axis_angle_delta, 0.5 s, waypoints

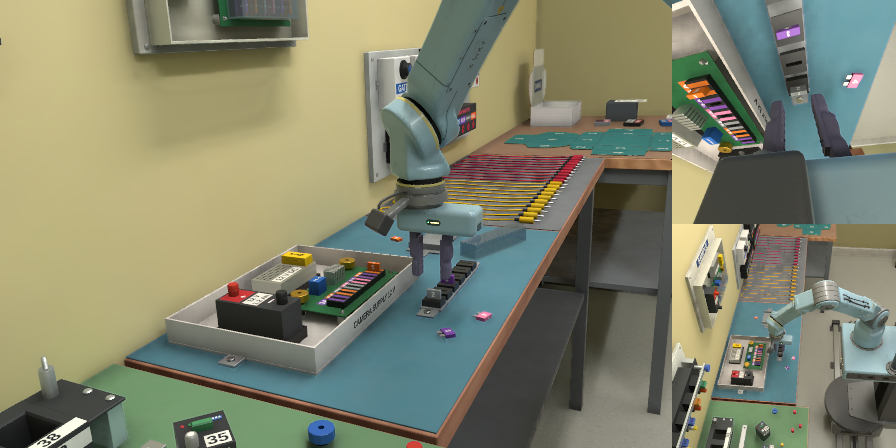R 517 104 52, 1 0 -100, -100 1 -1, 28. Base. Camera 230 855 342, 47 -84 -27, -88 -47 -6

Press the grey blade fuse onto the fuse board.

position: -0.5 0.2 -1.1; rotation: 0.03 0.93 0.36 0.2
base: 0.0 0.0 0.0
